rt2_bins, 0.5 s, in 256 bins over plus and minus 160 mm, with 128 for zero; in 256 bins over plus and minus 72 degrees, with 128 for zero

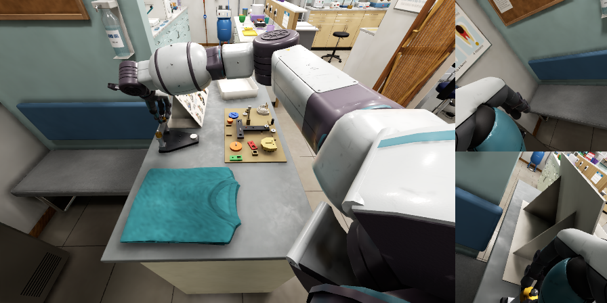R 850 -344 112, 1 2 -100, 49 -87 -2, 16, tips 21 40 153, 34 75 155, 9 77 154. L 721 175 467, 1 0 -100, -100 0 -1, 119, tips 22 14 152, 30 -130 154, 6 -130 154. Base. Head -47 45. Camera 169 -59 570, 48 -51 -71, -73 -68 0

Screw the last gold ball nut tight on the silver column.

0 128 128 127 127 127 65 253 128 128 128 128 128 128 128 128 128 128 128 128 128 128 128 0 128 128 128 128 128 128 128 128 128 128 128 128 128 128
